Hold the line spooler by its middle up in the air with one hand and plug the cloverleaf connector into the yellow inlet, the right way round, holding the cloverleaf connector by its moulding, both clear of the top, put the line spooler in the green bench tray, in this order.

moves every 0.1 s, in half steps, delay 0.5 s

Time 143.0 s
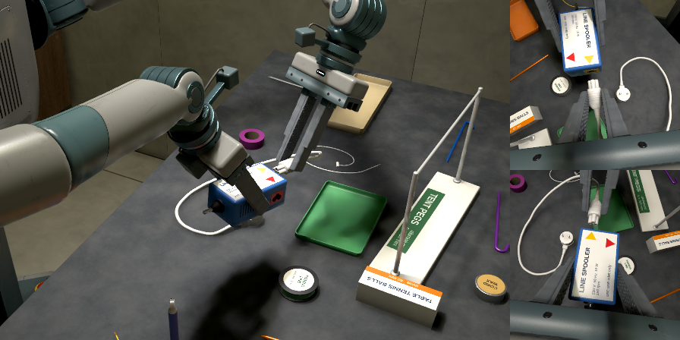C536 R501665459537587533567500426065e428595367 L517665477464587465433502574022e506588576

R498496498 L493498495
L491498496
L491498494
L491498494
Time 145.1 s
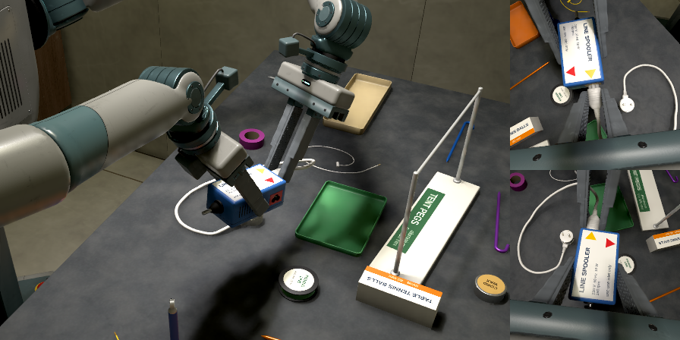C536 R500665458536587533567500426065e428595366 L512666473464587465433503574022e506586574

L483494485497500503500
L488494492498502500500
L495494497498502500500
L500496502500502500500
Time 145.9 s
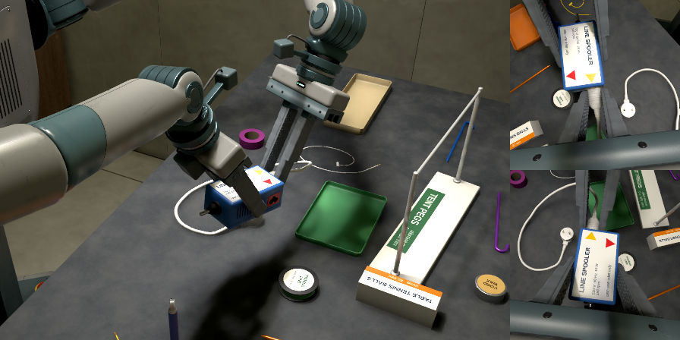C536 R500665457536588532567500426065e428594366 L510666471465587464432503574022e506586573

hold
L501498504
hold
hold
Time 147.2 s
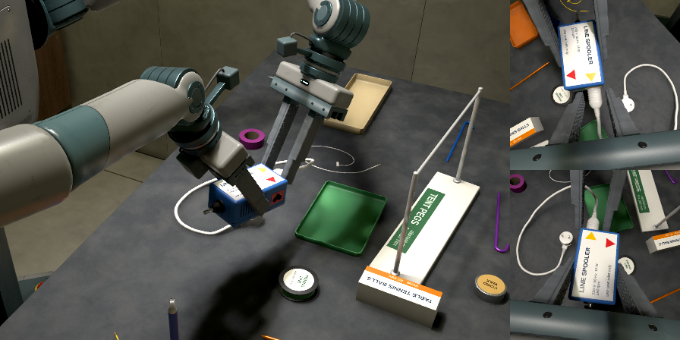C536 R501666458537587533567500426065e428595367 L511665473465587465433502574048e506586574

L531428549
R500496502 L543430577
R518502517502494500500 L552444601e478498558
R540508534502488498500 L557456613
R562516552503484497500 L558468619
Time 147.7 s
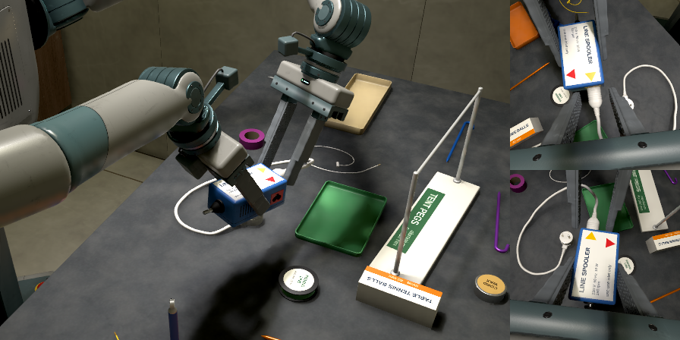C536 R501665458537587533567500426065e428595366 L513662474464587465433502574048e505585574

R577518563503480495500 L556474621
R584520568505478495500e562548569 L555476623
R586520570505478495500 L554476619
R586520568505478495500 L547478606
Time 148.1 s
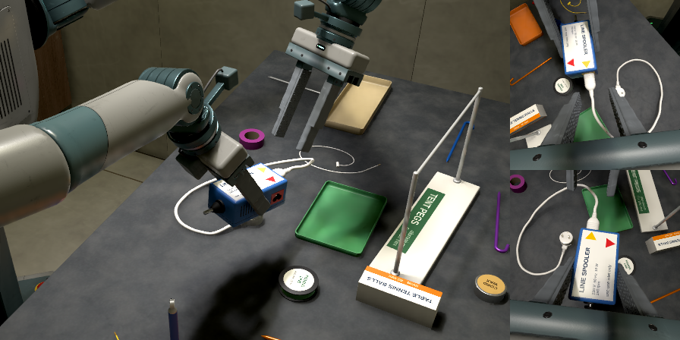C536 R502666460537587534568500427065e430596368 L520653486465587465433503574048e501584585

R584520570505478495500 L539482586e492504518
R584520570505478493500 L521488553
R584522570507478492500
R584526568507478494500 L499496506
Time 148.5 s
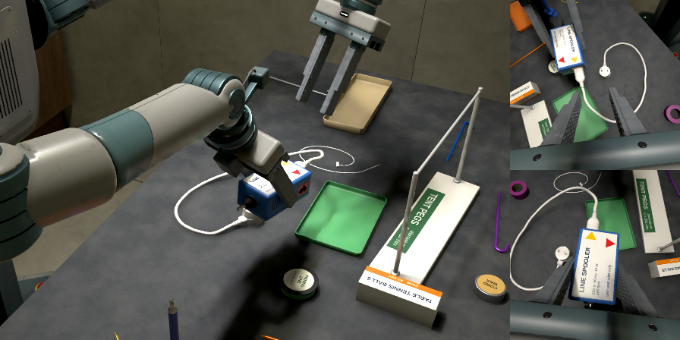C536 R515670470533586540576500436065e440603379 L530648506464587465433503574048e497587595

R579530565505478495500
R560540551505484497500
R538546533503490495500
R515536515
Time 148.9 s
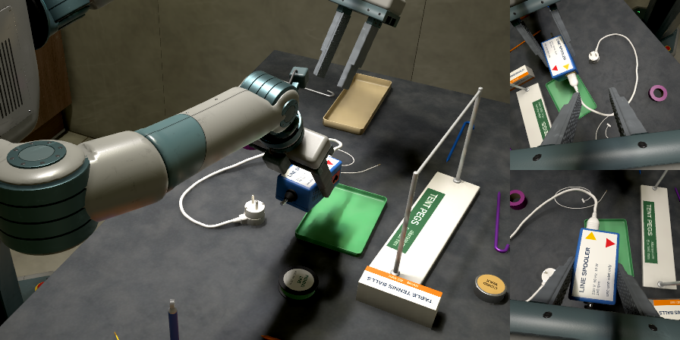C536 R530674482529584546584500446065e450613394 L537646520464587465433503574048e495588599

R503516503502498498500
hold
hold
hold
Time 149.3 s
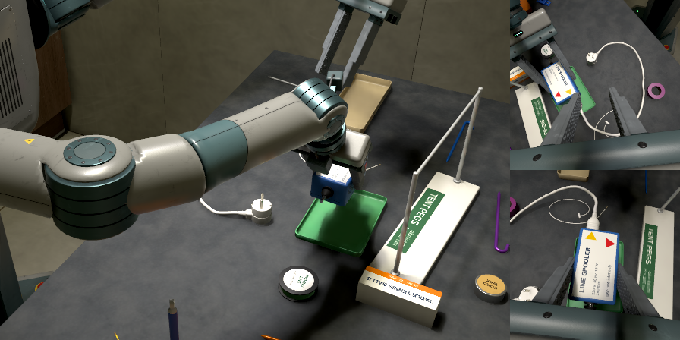C536 R543681492524582552590501457065e456623410 L537646520464587465433502574048e495588599

hold
hold
R498494500
hold
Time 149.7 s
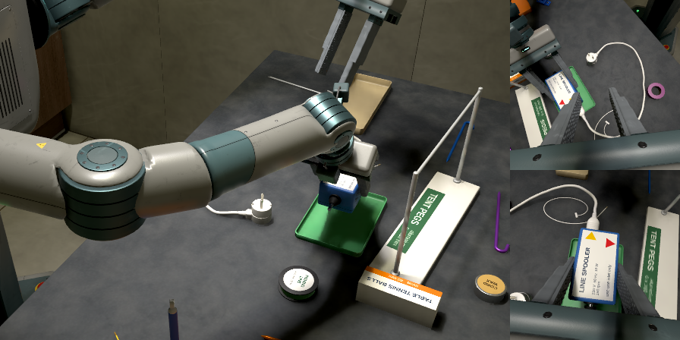C536 R545684493524582552591500458065e456625412 L537646520464587465433502574048e495588599

hold
hold
hold
R496516499500500500500
R496540499
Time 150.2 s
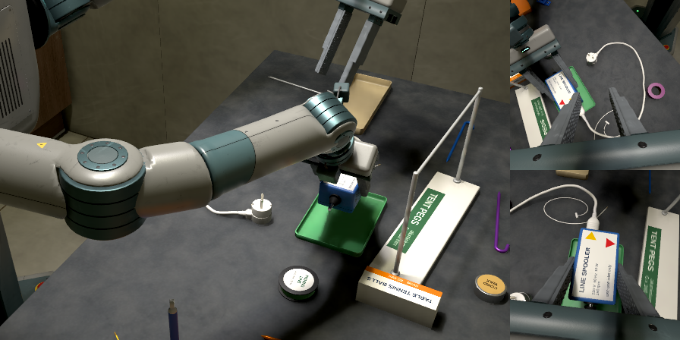C536 R545684493524582552591500458065e456625412 L537646520464587465433502574048e495588599

R496556499
R498556498
R497542497
R496530499
R496514499
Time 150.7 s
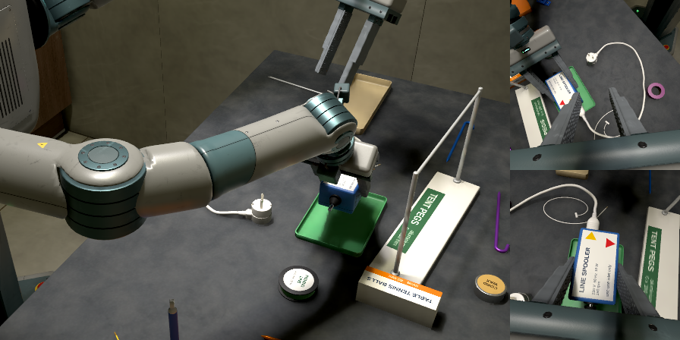C536 R545687493524582552591500458065e456627412 L537646520464587465433502574048e495588599

hold
hold
hold
R498498498500500500519
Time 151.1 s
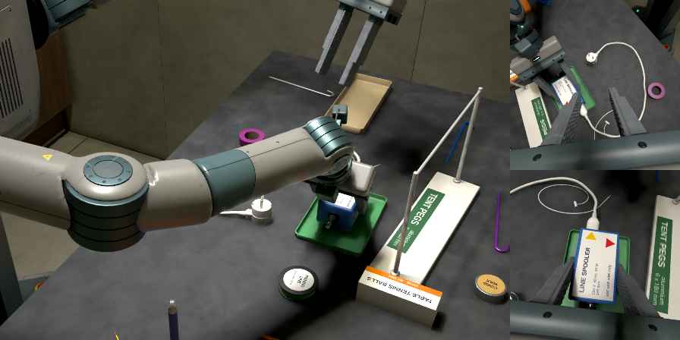C536 R545696493524582552591500458065e456632413 L537646520464587465433502574048e496588599

hold
hold
hold
R498484498
R496460499
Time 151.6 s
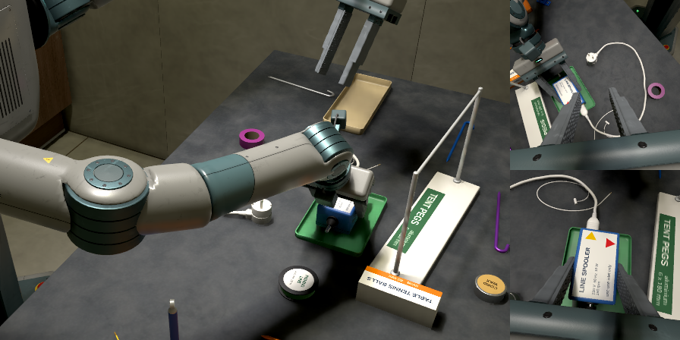C536 R545697493524582552591500458065e456633413 L537646520464587465433502574048e495588599

R495432495
R491410488
R488396482
R487390476
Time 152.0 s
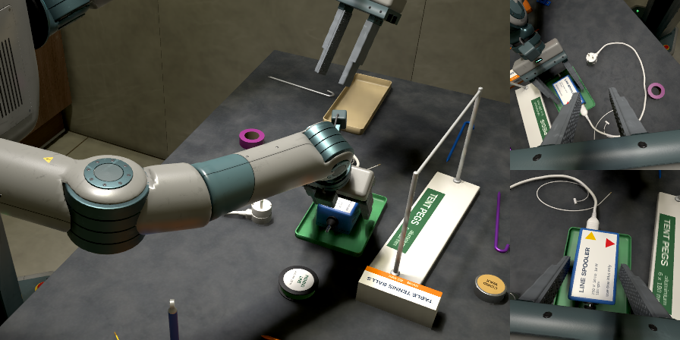C536 R545697493524582552591500458084e456633414 L537646520464587465433502574048e496588599

R487396476
R487412478
R488436484
R494464489
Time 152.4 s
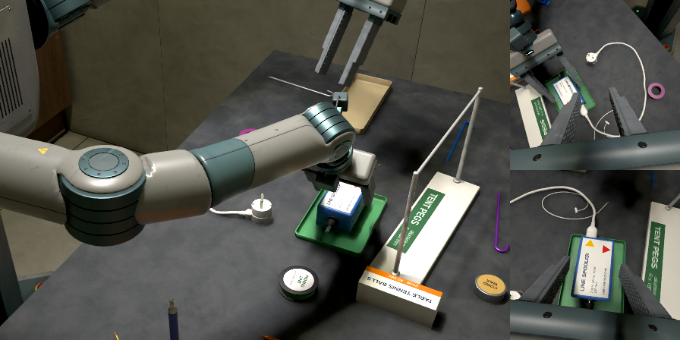C536 R544684492524582552591500458084e456625410 L537646520464587465433502574048e496588599

hold
R496494499
R496496501
hold
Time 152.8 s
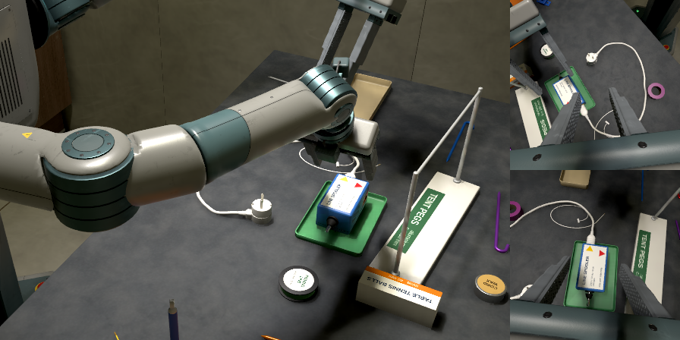C536 R542669488524582552591500458084e455616406 L537646520464587465433502574048e496588599

hold
hold
hold
hold
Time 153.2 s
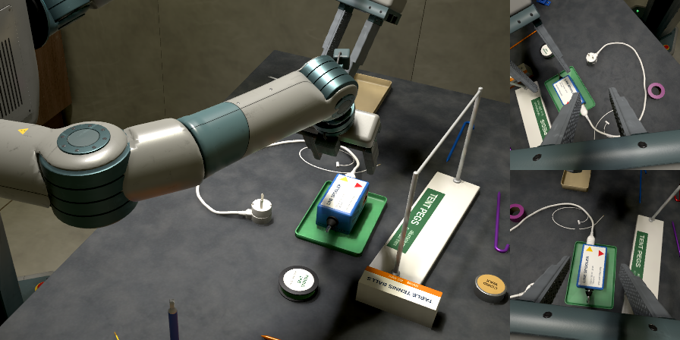C536 R542667488524582552591500458084e455615406 L537646520464587465433502574048e496588599

hold
hold
hold
hold
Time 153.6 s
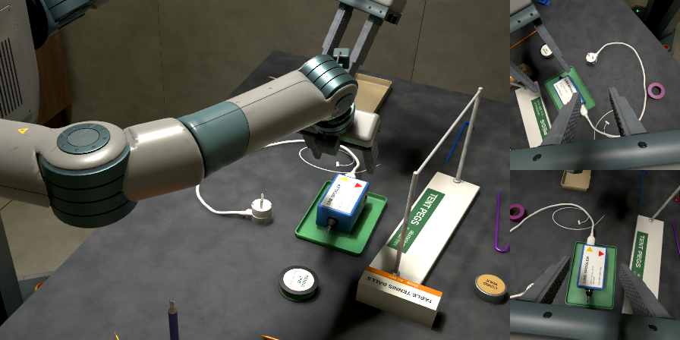C536 R542667488524582552591500458084e455615406 L537646520464587465433502574048e496588599

hold
hold
hold
hold
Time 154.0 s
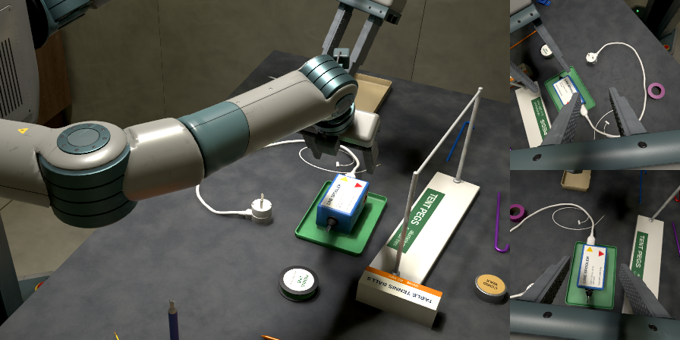C536 R542667488524582552591500458084e455615406 L537646520464587465433502574048e496588599

done
